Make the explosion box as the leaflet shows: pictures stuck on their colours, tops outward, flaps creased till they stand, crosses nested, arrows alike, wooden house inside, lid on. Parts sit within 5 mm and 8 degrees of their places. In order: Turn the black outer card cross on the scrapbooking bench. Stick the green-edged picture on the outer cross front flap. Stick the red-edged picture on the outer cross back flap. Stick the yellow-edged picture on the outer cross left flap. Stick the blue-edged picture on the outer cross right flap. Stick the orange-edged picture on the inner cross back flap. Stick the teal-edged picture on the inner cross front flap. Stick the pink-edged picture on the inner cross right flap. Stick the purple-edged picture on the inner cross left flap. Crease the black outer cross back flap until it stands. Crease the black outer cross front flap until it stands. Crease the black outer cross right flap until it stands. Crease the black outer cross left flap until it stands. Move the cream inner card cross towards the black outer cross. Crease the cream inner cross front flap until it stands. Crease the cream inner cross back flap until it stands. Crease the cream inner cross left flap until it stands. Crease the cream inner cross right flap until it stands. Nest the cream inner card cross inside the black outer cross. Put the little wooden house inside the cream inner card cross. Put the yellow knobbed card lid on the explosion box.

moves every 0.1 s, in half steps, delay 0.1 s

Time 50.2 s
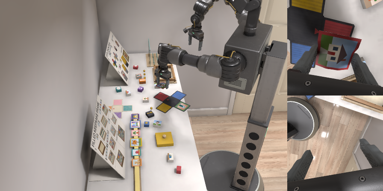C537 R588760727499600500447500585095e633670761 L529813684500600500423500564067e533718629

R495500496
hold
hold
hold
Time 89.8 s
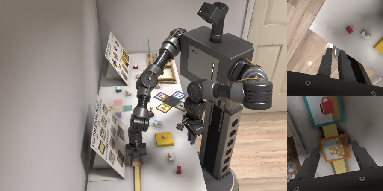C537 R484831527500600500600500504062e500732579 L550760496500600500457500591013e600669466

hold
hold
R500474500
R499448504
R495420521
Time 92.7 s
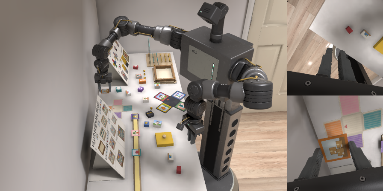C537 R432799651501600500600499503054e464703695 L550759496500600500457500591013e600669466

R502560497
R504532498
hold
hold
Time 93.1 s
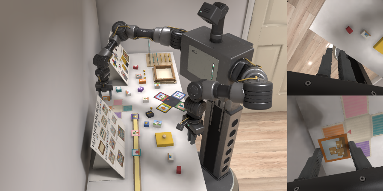C537 R432813651500600500600500502054e462709691 L550760496500600500457500591013e600669466

hold
hold
hold
R500500497
hold
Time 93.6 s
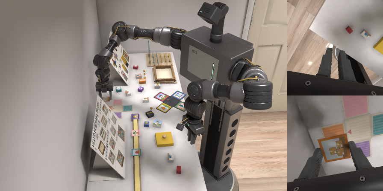C537 R432813651500600500600500502054e462709691 L550760496500600500457500591013e600669466

hold
hold
R500516500
R500536500
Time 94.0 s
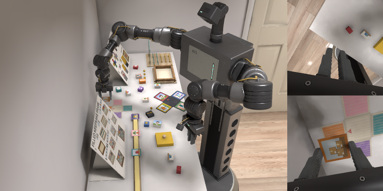C537 R432813650500600500600500502054e462709691 L550760496500600500457500591013e600669466

R500554500
R499562502
R500560500502498501500
R500554500
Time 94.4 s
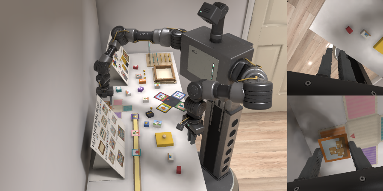C537 R432825650500600500600500503054e461714687 L550760496500600500457500591013e600669466

R500544500500500500500
R500534500500500500507
R500520500
hold
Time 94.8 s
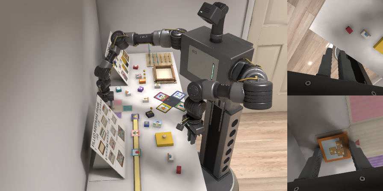C537 R432833651500600501600500503054e461720683 L550760496500600500457500591013e600669466

hold
R500496500
R500490500
R500486500
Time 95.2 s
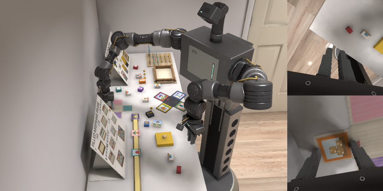C537 R432834651500600501600500503061e461721683 L550760496500600500457500591013e600669466

hold
R500496500
hold
R500498500500500500460
R501500498500500500460
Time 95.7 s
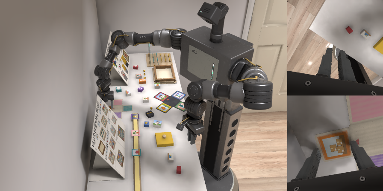C537 R431832651500600501600500503061e461720684 L550760496500600500457500591013e600669466

R500500500500500500460
R500500500500500500469
hold
hold
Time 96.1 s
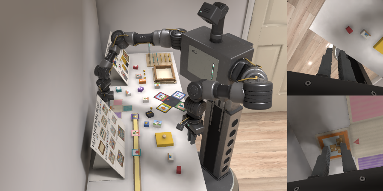C537 R431832650500600501600500503015e461720684 L550760496500600500457500591013e600669466

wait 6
R502500501
hold
hold
hold
R500506500
R500512500
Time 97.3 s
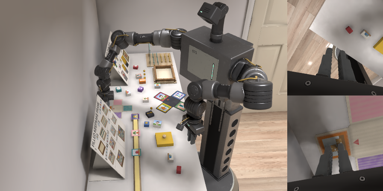C537 R432832651500600501600500503013e461720684 L550760496500600500457500591013e600669466

R500514500
R500510500
hold
hold
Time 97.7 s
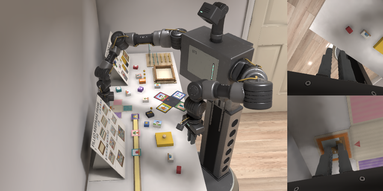C537 R432834651500600501600500503013e461721683 L551760496500600500457500591013e600669466

hold
R500480500
R500450500
R498414499
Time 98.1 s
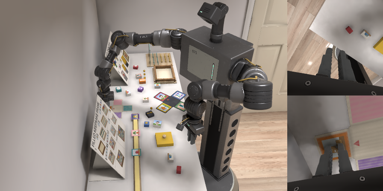C537 R432833651500600501600500503013e461720684 L550760496500600500457500591013e600669466

R502390501
R506372495e507430535
R516372484501500498540e509432526
R542402454501500498540e502450501
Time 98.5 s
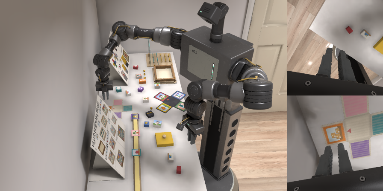C537 R432808650499600500600501503013e462708691 L551759496500600500457500591013e600669466

R571438423501500498540e492470480
R590470404501500498540e482484456
R596492399501500498536e477496432
R597500397e475498414
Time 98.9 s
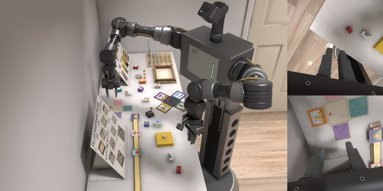C537 R447797634500600500600500503050e461701688 L551759496500600500457500591013e600669466

R596500399e476500405
R591498395e481502389
R584500388e485504375
R566502378e494502363
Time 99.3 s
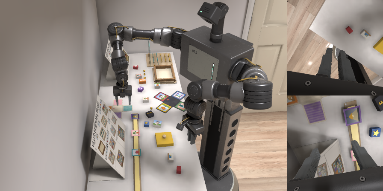C537 R466797613500600501600500503064e456701668 L550760496500600500457500591013e600669466

R549500371
R535500363
R528500363
R525500364
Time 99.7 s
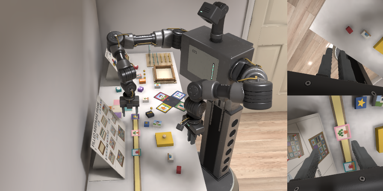C537 R476797585500600501600499503064e457702640 L550760496500600500457500591013e600669466

R525500364
R525504364
R523516370
R516546404
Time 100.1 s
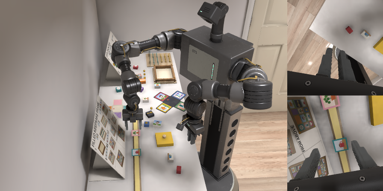C537 R481798561501600501600499503064e466704613 L550760496500600500457500591013e600669466

R508574444
R501574478
R497554498
R498528503
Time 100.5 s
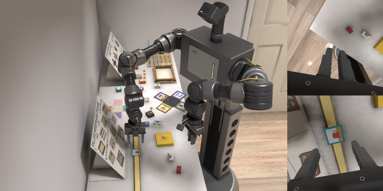C537 R484811546501600501600499503064e475713599 L550760496500600500457500591013e600669466

R499510502
hold
hold
hold
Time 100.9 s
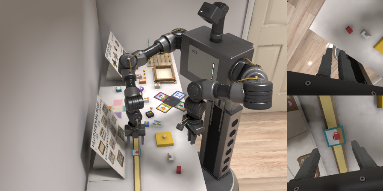C537 R484813546501600501600499503064e475716599 L551760496500600500457500591013e600669466

hold
R499500502
R499500502
R499500502
hold
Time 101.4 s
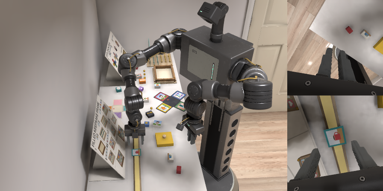C537 R483813546500600501600499503064e475716599 L551760496500600500457500591013e600669466

hold
R500522500
R503546500
R503564500499500502500
R501566498
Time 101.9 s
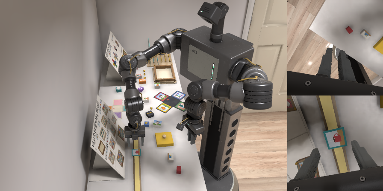C537 R483818546501600501600499503064e476719598 L551760496500600500457500591013e600669466

R501560498
R501544498
R500526500
hold
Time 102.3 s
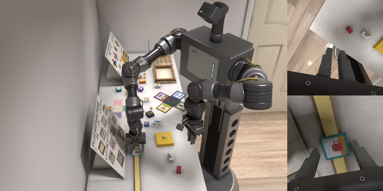C537 R483830546500600500600500503064e479727597 L550760496500600500457500591013e600669466

hold
hold
R500498500500500500488
hold
hold
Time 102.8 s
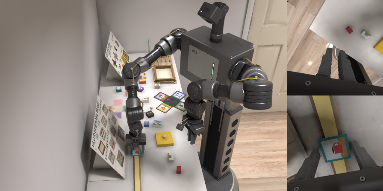C537 R483831546500600500600500503063e479728597 L550760496500600500457500591013e600669466

hold
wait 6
R502476501
R502446501500502500500e484456506
R493414507500514500500
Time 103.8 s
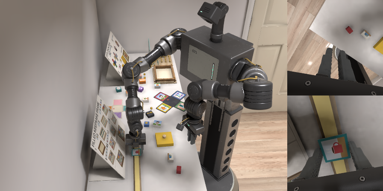C537 R484830546500600500600500503054e479727597 L550760496500600500457500591013e600669466

R486398520500530500500
R474400533500556500500
R463416550501580498500e458446556
R455432557501594498500e462450561
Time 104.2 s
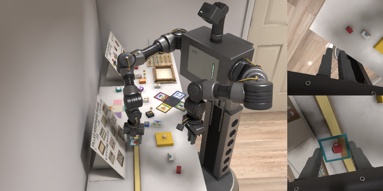C537 R481810549499600500598501482054e472714603 L551760496500600500457500591013e600669466

R454436558501598498500e463444562
R457440558500596500500e468442563
R457440558500596500500e475440563
R456438555500596500500e481444558
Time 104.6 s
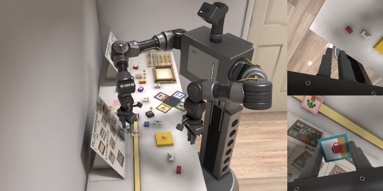C537 R473798560500600500571500430054e464703616 L550760496500600500457500591013e600669466

R457440558501596498500e485450560
R455436557501596498500e489438561
R457440558501596498500e492448560
R455438557500596500500e495454560
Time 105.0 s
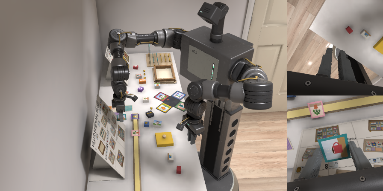C537 R462784573500600499502499400054e461691629 L550760496500600500457500591013e600669466

R458440556500594500500e499454558
R455440557501594498500e502452556
R456440555501594498500e506454551
R462444551502586501500e507462546
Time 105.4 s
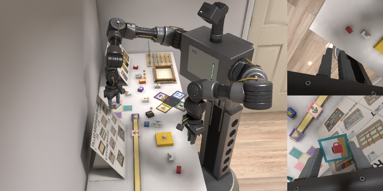C537 R453771585500600499438499422054e460681642 L550760496500600500457500591013e600669466

R466450545502576501500e510460539
R473464535500558500500e509470526
R481474523500540500500
R492488511501520498500
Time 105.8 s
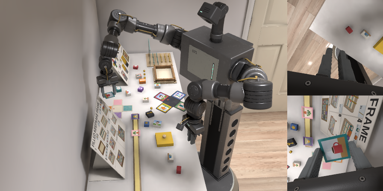C537 R446761594500600499406499466054e462673651 L550760496500600500457500591013e600669466

hold
R500500500
hold
hold
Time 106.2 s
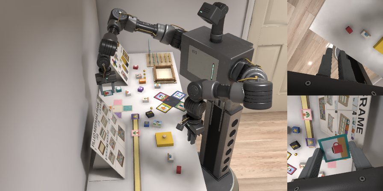C537 R445760595500600500403500474054e462673652 L550760496500600500457500591013e600669466

B497500500
R500500500 B487500502
B473500504
B460500505
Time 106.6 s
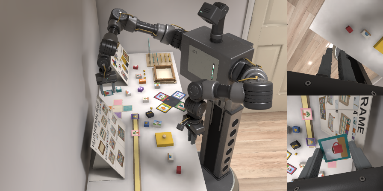C537 R446760596501600500403501474054e464673653 L552760497500600500457500590013e602669468

B450500506
B443500508
R505496504499500502500 B439499509
B441499508
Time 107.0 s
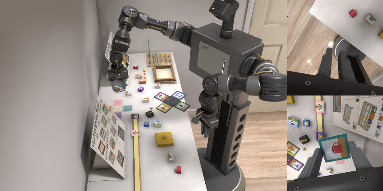C537 R464759606500600500404500472054e480673662 L571760509500600500456500590013e621669480

B445500506
B453500504
B464500505
B478500504
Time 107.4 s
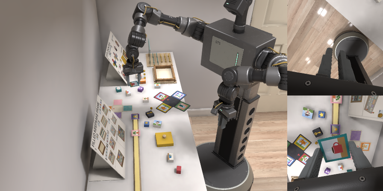C537 R483759617500600500404500470054e498673674 L593759522499600500454500589013e643669494

B492500500
B505500488
B517499470
R492506501 L491502498 B527499453
